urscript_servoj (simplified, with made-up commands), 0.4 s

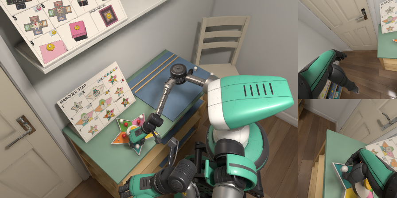R joints 95 30 -93 112 49 -66 60, 498 38 44, 3 -1 -100, 87 49 2, 13, tips 15 27 124, 16 63 125, 7 45 63, -10 43 56, -22 42 51. L joints 138 78 -66 107 92 -115 37, 382 371 427, 0 0 -100, -99 -16 0, 96, tips 15 12 123, 21 -106 124, 4 -106 125, -13 -107 122, -28 -104 102. Torso joints 182. Base. Camera 317 569 1158, 13 -61 -78, -98 -20 0
right: servoj([1.6662, 0.5296, -1.6232, 1.9516, 0.8593, -1.1487, 1.0545])
right: rq_move(222)
right: set_thumb([0.015, 0.027, 0.124])
right: set_index([0.016, 0.063, 0.125])
right: set_middle([0.007, 0.045, 0.063])
right: set_ring([-0.010, 0.043, 0.056])
right: set_little([-0.022, 0.042, 0.051])
left: servoj([2.4145, 1.3537, -1.1604, 1.8728, 1.6083, -2.0098, 0.6417])
left: rq_move(0)
left: set_thumb([0.015, 0.012, 0.123])
left: set_index([0.021, -0.106, 0.124])
left: set_middle([0.004, -0.106, 0.125])
left: set_ring([-0.013, -0.107, 0.122])
left: set_little([-0.028, -0.104, 0.102])
set_torso([0.182])
set_base([0.000, 0.000, 0.0000])

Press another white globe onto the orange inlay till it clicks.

right: servoj([1.6995, 0.5511, -1.5853, 1.9749, 0.9171, -1.1806, 1.0275])
right: rq_move(190)
right: set_thumb([0.015, 0.020, 0.124])
right: set_index([0.015, 0.074, 0.125])
right: set_middle([0.007, 0.043, 0.072])
right: set_ring([-0.010, 0.041, 0.061])
right: set_little([-0.021, 0.039, 0.056])
